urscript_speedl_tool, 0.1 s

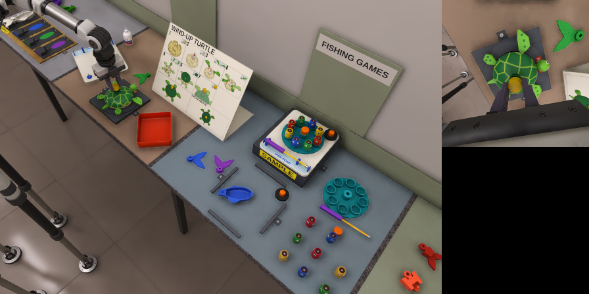R -414 942 988, 0 100 1, 74 -1 67, 27. Base. Camera 1036, 1 81 59, 100 -1 0

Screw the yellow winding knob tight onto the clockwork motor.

speedl(in_tool([-0.001, -0.001, 0.012, 0.00, 0.00, 0.00]), a=5)
rq_move(206)
set_base([0.000, 0.000, 0.00])
